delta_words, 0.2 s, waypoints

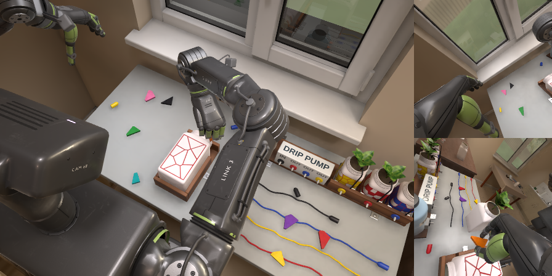R 18 817 509, 0 100 -2, 41 -1 -91, 11, tips 15 27 124, 15 63 126, 6 44 71, -10 41 63, -21 39 57. L -315 609 643, 0 100 0, -46 0 -89, 96, tips 15 12 123, 21 -106 124, 4 -106 125, -13 -107 122, -28 -104 102. Base. Camera 1032, 0 86 51, 100 0 0

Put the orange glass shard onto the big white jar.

R left 38 down 28 near 4 ccw 11 close 11t500503499i500498499m500500500r500500500l500500500 L right 0 B500500500
